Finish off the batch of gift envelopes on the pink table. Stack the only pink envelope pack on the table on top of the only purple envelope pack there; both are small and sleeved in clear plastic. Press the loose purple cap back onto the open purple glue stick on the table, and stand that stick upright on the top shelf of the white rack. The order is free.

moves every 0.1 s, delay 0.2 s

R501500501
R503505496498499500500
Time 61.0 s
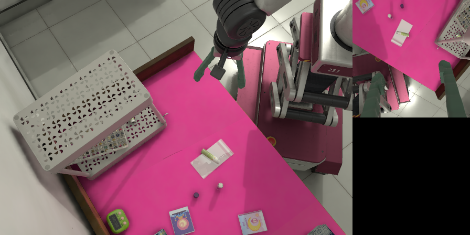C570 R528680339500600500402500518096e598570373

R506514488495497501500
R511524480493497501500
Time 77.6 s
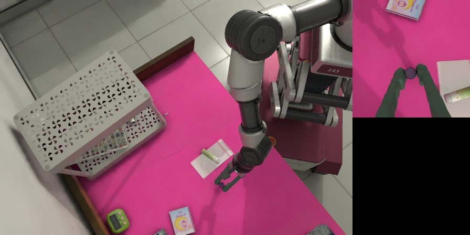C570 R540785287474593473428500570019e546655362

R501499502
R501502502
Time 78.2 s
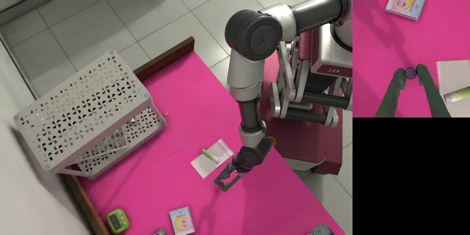C570 R540785287474593473428500570019e546655362

hold
hold
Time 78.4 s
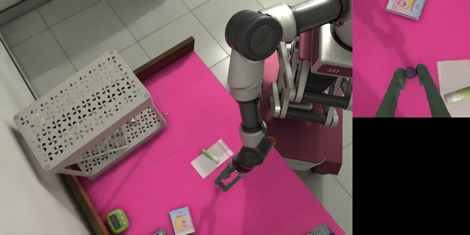C570 R540785287474593473428500570019e546655362

hold
hold
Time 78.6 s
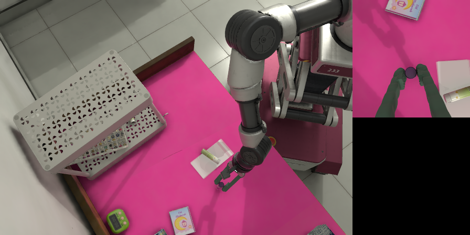C570 R540785287474593473428500570019e546655362

hold
R501498502
hold
R500501501
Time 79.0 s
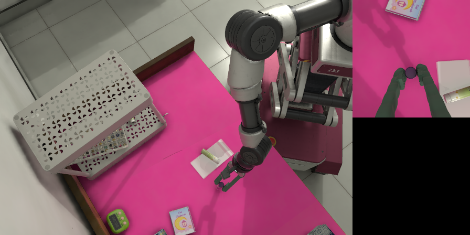C570 R540785287474593473428500570019e546655362

R500503501
R501504501
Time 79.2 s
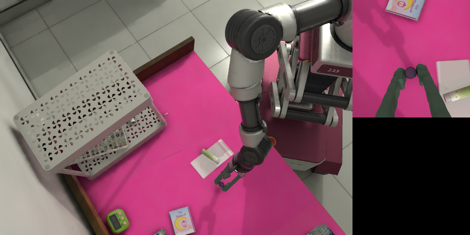C570 R540785287474593473428500570019e546655362

R501503502
R500503501
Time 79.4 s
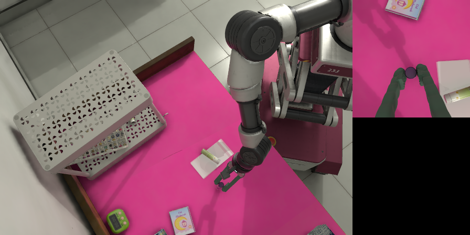C570 R540786287474593473428500570019e546655362

R500503501
R501504502
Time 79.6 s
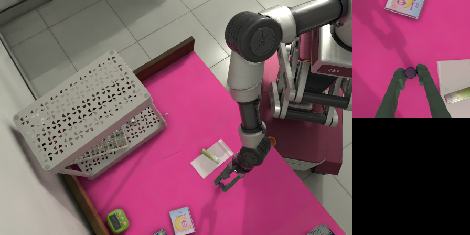C570 R540786287474593473428500570019e546656362

R501499501
R501498502
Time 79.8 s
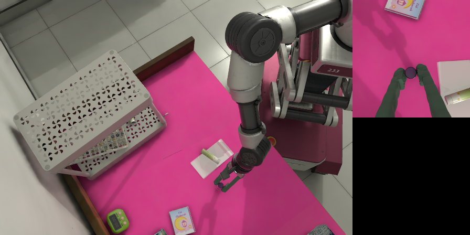C570 R540787287474593473428500570019e546657361

hold
hold
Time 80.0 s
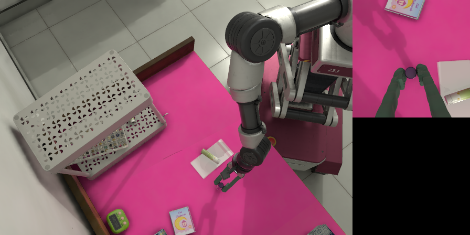C570 R540786287474593473428500570019e546656361

hold
hold
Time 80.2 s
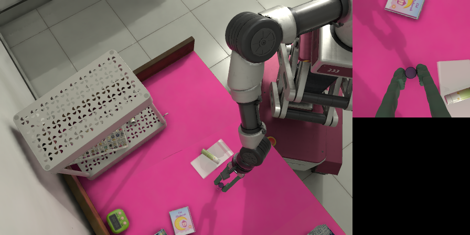C570 R540786287474593473428500570019e546656361

R501503502
R502506503
R502508503
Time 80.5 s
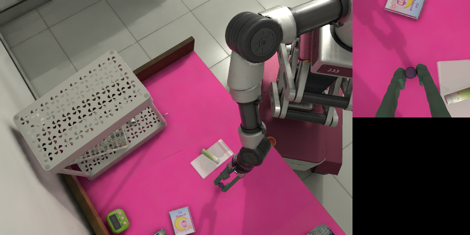C570 R540787287474593473428500570019e546656361

R502511503
hold
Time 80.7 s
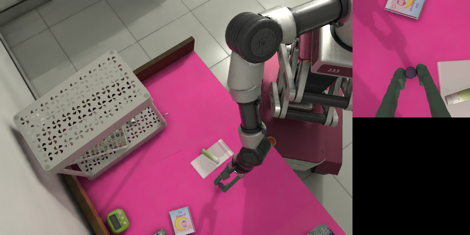C570 R540787287474593473428500570019e546657361

hold
R502507504
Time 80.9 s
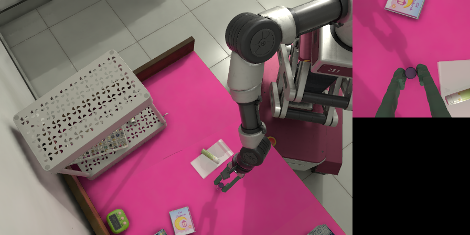C570 R540788287474592473428500570020e546657361

hold
R502506503
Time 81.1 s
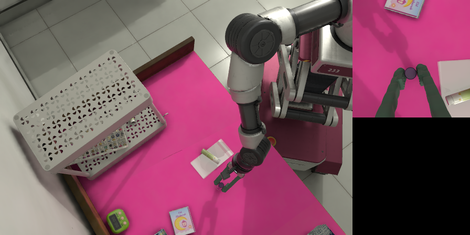C570 R540788287473592473428500570019e546658361

R501502502
R500497501
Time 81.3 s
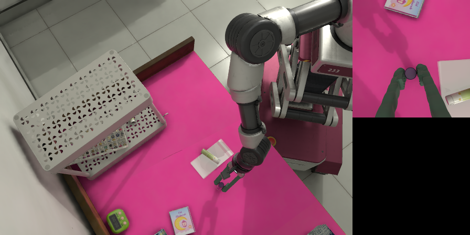C570 R540788287473592473428500570019e546658361

R500491501
R500483502e503493493
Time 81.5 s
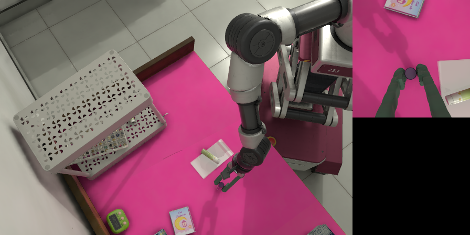C570 R540788287474593473428500570019e546657361

R497472504
R493463508
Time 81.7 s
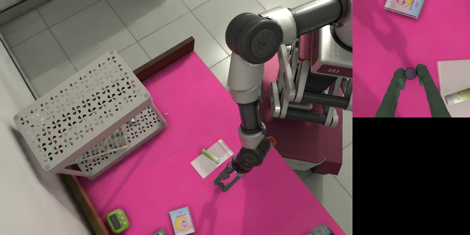C570 R540786287474593473428500570019e546654362

R486454511500502500500e504463501
R481452514501505500500e505462504
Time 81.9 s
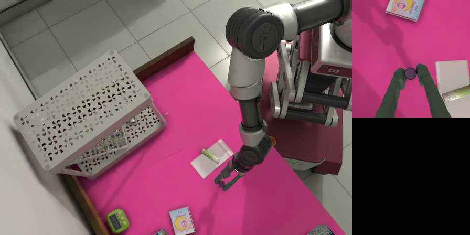C570 R539781288474593473428500570019e546651363

R477452517501506499500e507462504
R475453519501506499500e508464506
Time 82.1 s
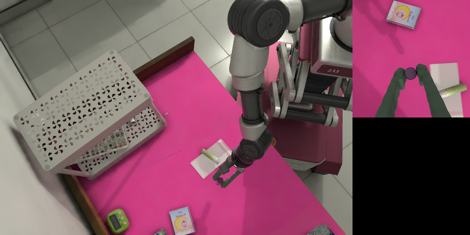C570 R537771290473593473429500570019e546642365

R473455520501506499500e508469507
R472457520501506500500e508474508
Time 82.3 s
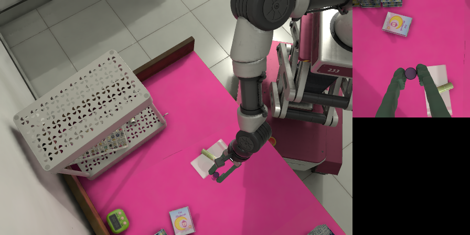C570 R532761293473593475432500573019e547632369

R471458520501506500500e506479511
R470459521501507500500e504485513
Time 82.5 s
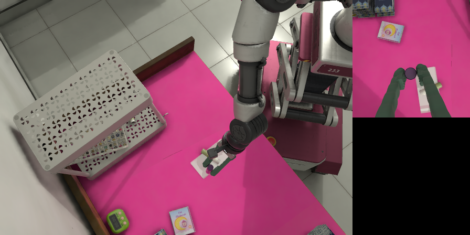C570 R526751297472593477435500576019e549623373

R470458521501506499500
R471460521501506499500
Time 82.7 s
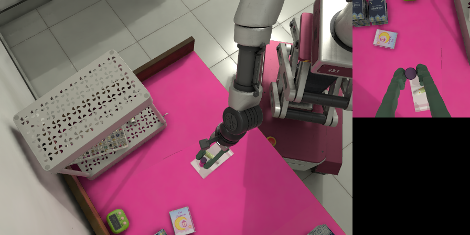C570 R519742301471593479439499579019e551616378

R470459521500506499500
R469458521500506500500
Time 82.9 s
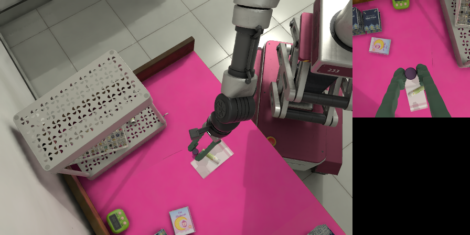C570 R511730306470594481443499582019e553609386

R469459521501506500500
R468459521501506500500
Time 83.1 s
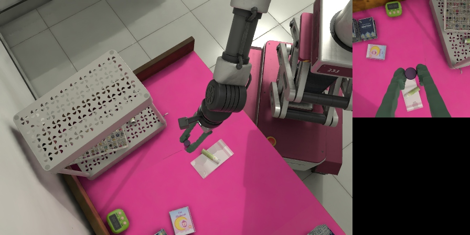C570 R505723310470594482447499585019e553607389

R468461521501506499500
R466461522500506499500
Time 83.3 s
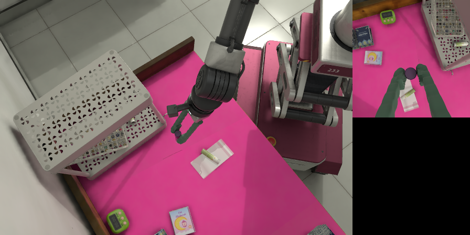C570 R498714314469594484450498587019e555605394

R465462523500506500500
R464465524501506500500
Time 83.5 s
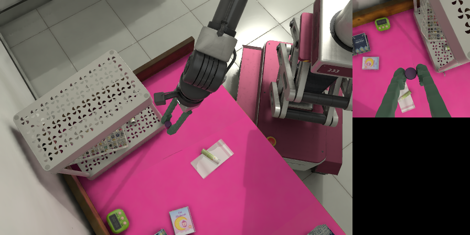C570 R492706319469594486454498589019e555604397

R461468525501506500500
R460474526500506500500
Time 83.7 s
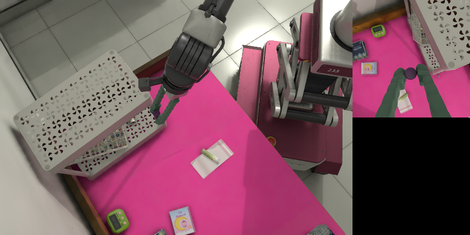C570 R484698324469594487458499591019e555604400

R457482527500506500500
R456489528501506500500
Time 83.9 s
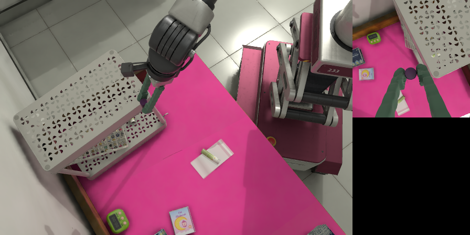C570 R475691329470595490463498593019e554605400

R458497526501506501500
R464502524501505501500
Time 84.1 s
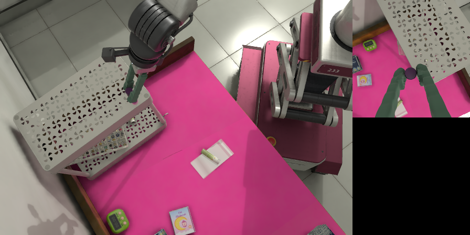C570 R466686336470595491467499594019e552609400

R474506517
R485508510
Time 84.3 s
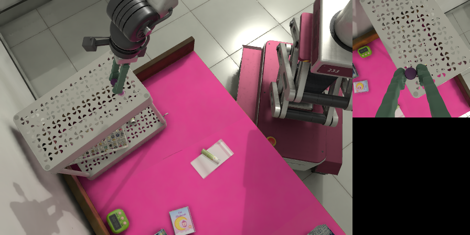C570 R457686341470595493471498596019e549615397

R494505505500501501500
R499502503500501501500
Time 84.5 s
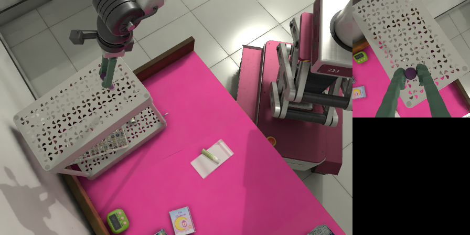C570 R451687346470595494473498596019e547621394

R501500502
hold
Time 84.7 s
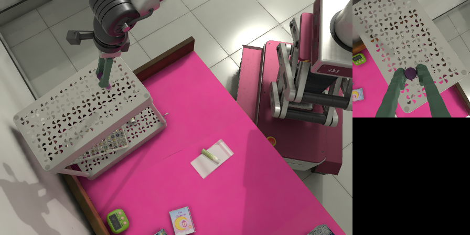C570 R449689346470595494474498596019e546623394

hold
R501501502
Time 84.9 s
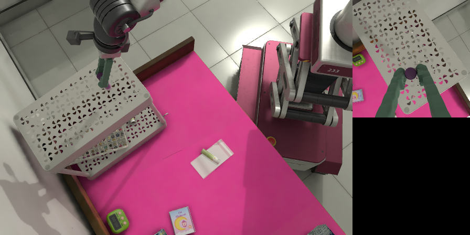C570 R449689346469595494474497597019e546623394

R503508504
R504515507
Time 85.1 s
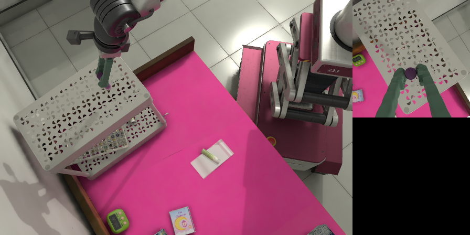C570 R449689347469595494474497597019e546622394

R504518507
R504518506
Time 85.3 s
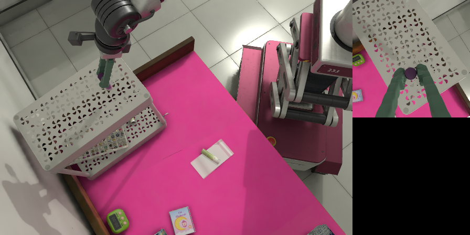C570 R449692348469595495474497597019e546622396

R503515504500501500500
R502511503
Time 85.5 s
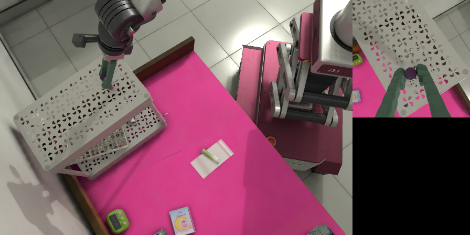C570 R450695348469595494474497597019e546623397

R502508501
R502505501
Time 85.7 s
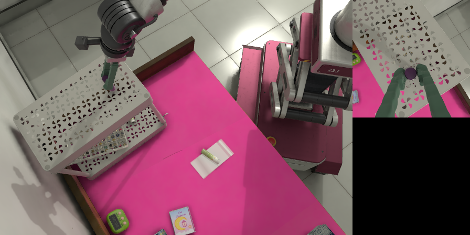C570 R450698349469595495475497597019e546623399

hold
hold
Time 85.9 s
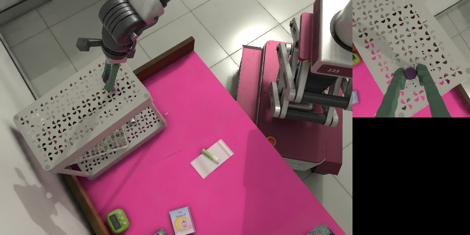C570 R450699349469595495475497597019e545624399

R501501501
R501500501500500499527
hold
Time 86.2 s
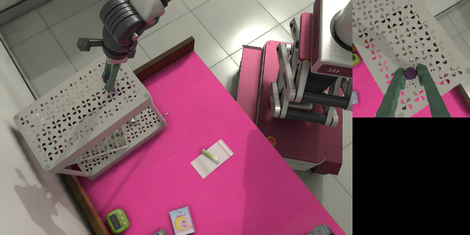C570 R450699349468595495475497597019e545624399

hold
hold
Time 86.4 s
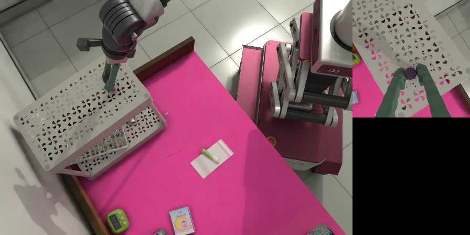C570 R450699349469595495475497597031e545624399

R501498501
R502492501
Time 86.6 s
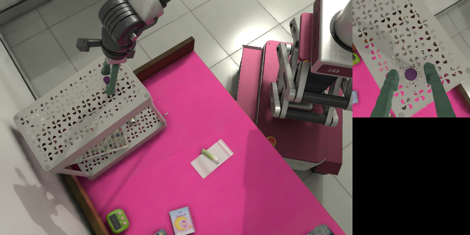C570 R450699349469595495475497597046e545624399

R504483502
R508472503
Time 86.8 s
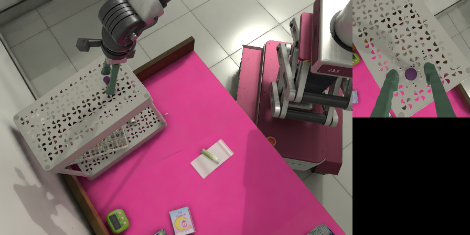C570 R450699349469595495475497597046e545624399

R513466504
R521468507
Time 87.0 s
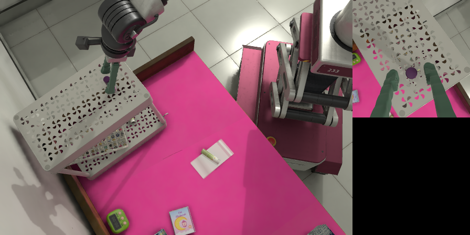C570 R451696349469595495475497597046e546622399

R529474510
R527482510
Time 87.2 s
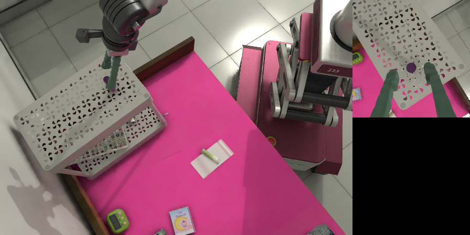C570 R454687349469595495475497597046e550614403

R521489507
R511495504
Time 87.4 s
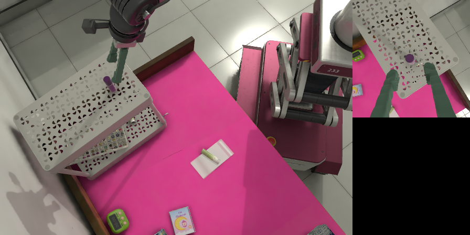C570 R459683351469595495475497597046e552610405

hold
R501500501
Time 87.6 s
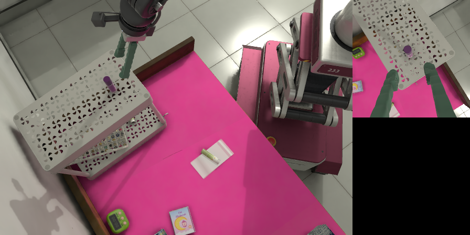C570 R464680352468595495475497597046e555605409

hold
hold
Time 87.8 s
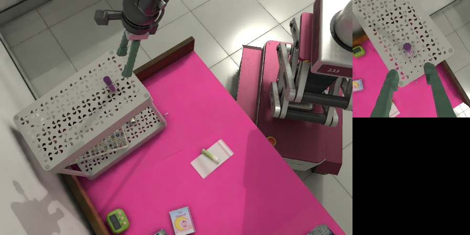C570 R464680352469595495475497597046e555605409

hold
hold
